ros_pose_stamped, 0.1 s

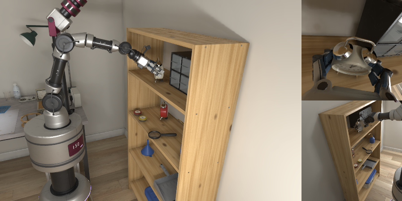R 595 321 1268, 77 36 -53, 42 -91 0, 98. Camera 955 -910 1616, -29 87 -40, 94 33 3
pose: {position: {x: 0.5948, y: 0.3214, z: 1.2676}, orientation: {x: -0.855, y: -0.190, z: -0.472, w: 0.104}}
gripper: {position: 0.0977}

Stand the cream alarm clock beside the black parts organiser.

pose: {position: {x: 0.5948, y: 0.3214, z: 1.2656}, orientation: {x: -0.855, y: -0.190, z: -0.472, w: 0.104}}
gripper: {position: 0.0829}
